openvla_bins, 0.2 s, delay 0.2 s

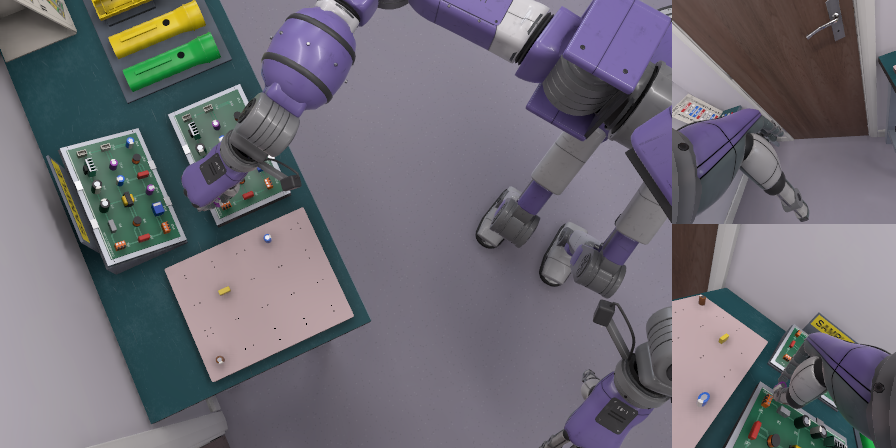R -193 -37 1224, -6 22 97, -89 42 -15, 1, tips 15 34 125, 16 57 126, 7 43 69, -10 41 62. L 308 253 1002, -1 20 98, 53 -83 18, 96, tips 15 12 123, 21 -106 124, 4 -106 125, -13 -107 122. Base. Camera 2048, 2 -21 -98

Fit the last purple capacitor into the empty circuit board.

135 113 132 128 121 101 0 128 128 128 128 128 128 128 128 128 128 128 128 128 128 128 128 128 128 255 128 128 128 128 128 128 128 128 128 128 128 128 128 128 128
